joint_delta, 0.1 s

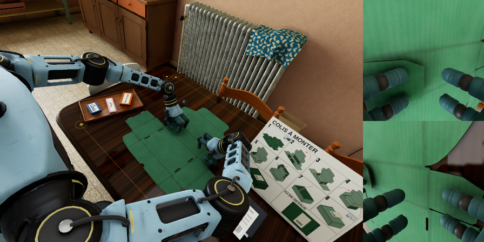R joints 74 28 -97 52 -57 59 -80, 586 -125 30, 1 54 -84, 0 -84 -54, 40, tips 19 -28 112, 19 28 113, -19 29 113, -19 -28 112. L joints 73 14 -101 43 -56 56 -77, 589 41 17, 0 -54 -84, -1 -84 54, 37, tips 19 28 112, 19 -26 110, -19 -26 110, -19 27 112. Torso joints 671. Base. Camera 125 -350 715, 53 44 -72, 73 -67 13

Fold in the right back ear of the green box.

R488528508464521530437499t500500499i500499500m500499499r500500500 L493492504486505502490505t500500500i500494504m500496503r500500500 B500500500
